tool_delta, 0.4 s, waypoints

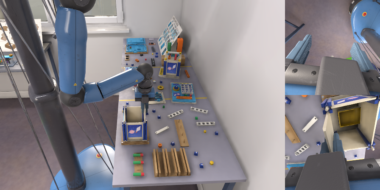R 10 685 787, 0 100 0, -100 0 -4, 7. L -499 627 1341, 0 100 0, 41 0 -91, 94. Base. Camera 846, 0 60 80, 100 0 0

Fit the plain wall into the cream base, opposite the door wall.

R500500572500500500493 L500500500 B500500500
